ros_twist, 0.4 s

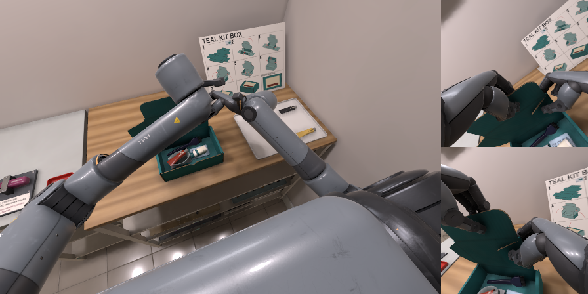R 563 -127 1028, 8 82 -56, 100 -6 5, 4, tips 17 39 122, 25 59 124, 6 60 124, -14 43 57. L 562 -81 1102, 15 -1 -99, -99 2 -15, 0, tips 18 -42 121, 24 -55 124, 6 -56 123, -13 -56 121. Base. Camera 115 -25 1498, 51 -20 -84, -36 -93 0

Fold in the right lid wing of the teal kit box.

right_twist: {linear: {x: -0.010, y: -0.025, z: 0.001}, angular: {x: 0.00, y: 0.00, z: 0.00}}
right_gripper: {position: 0.000}
right_thumb: {thumb_x: 0.000, thumb_y: -0.003, thumb_z: 0.002}
right_index: {index_x: 0.001, index_y: 0.005, index_z: 0.001}
right_middle: {middle_x: 0.000, middle_y: 0.003, middle_z: 0.002}
right_ring: {ring_x: 0.000, ring_y: 0.000, ring_z: 0.000}
left_twist: {linear: {x: -0.001, y: -0.001, z: 0.001}, angular: {x: 0.00, y: 0.00, z: 0.00}}
left_gripper: {position: 0.000}
left_thumb: {thumb_x: 0.000, thumb_y: 0.000, thumb_z: 0.000}
left_index: {index_x: 0.000, index_y: 0.000, index_z: 0.000}
left_middle: {middle_x: 0.000, middle_y: 0.000, middle_z: 0.000}
left_ring: {ring_x: 0.000, ring_y: 0.000, ring_z: 0.000}
cmd_vel: {linear: {x: 0.000, y: 0.000}, angular: {z: 0.000}}
